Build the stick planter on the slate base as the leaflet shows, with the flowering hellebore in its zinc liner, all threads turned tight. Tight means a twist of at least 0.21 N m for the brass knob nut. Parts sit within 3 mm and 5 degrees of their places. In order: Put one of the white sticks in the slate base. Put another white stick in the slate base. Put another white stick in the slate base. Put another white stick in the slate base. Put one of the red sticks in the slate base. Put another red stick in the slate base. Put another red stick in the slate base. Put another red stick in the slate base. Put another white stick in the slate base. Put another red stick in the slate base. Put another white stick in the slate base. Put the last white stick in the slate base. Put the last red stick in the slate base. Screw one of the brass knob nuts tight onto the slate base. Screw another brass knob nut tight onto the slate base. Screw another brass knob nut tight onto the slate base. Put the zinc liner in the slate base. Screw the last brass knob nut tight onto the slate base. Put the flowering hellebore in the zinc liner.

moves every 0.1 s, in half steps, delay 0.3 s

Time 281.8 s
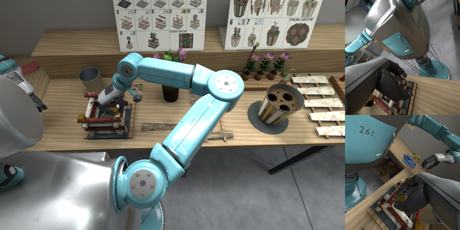C559 R442650344501600499403500478018t516530623i524561625m506565625e532600329 L372641346499600500425500566036t515478624i524428626m506428625e308591314

hold
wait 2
R503502499
R503506497502502501500
R501510496
R501510496
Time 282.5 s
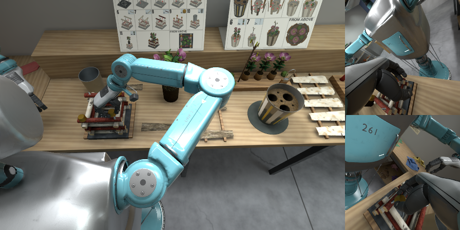C559 R439651343501600499404500471018t516530623i524561625m506565625e529601331 L372641346499600500425500566036t515478624i524428626m506428625e308591314

R501510498
R500510500
R500510500
R500512500
R500500500
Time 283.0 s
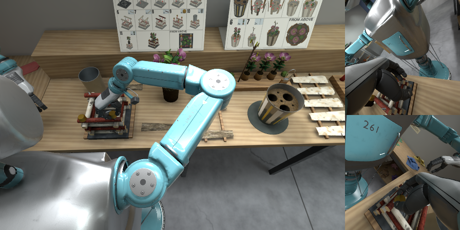C559 R439654342500600500404500472018t516530623i524561625m506565625e529602331 L372641346499600500425500566036t515478624i524428626m506428625e308591314

hold
hold
R500500500
hold
hold
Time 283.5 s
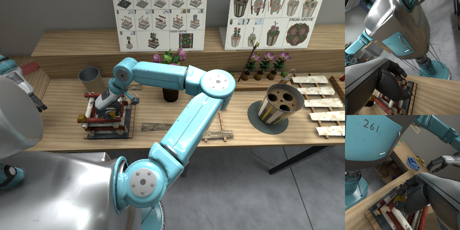C559 R439654343500600500404500472018t516530623i524560624m506565625e529602331 L372641346499600500425500566036t515478624i524428626m506428625e308591314

R501500503
R501502504
R498502506
R495502503
R494502500
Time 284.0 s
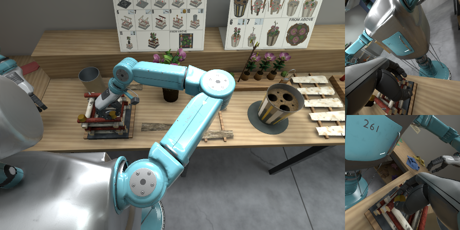C559 R439654343500600500404500472018t516530623i524560624m506565625e529602331 L372641346499600500425500566036t515478624i524428626m506428625e308591314

R495500496
R498502493
R501502492
R504502493
R506500496
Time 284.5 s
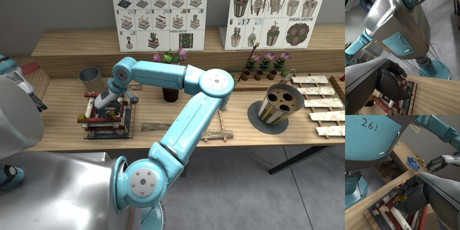C559 R439654343500600500404500472018t516530623i524560624m506565625e529602332 L372641346499600500425500566036t515478624i524428626m506428625e308591314

R507502498
R506502500
R505500504
R506500506
R504502508
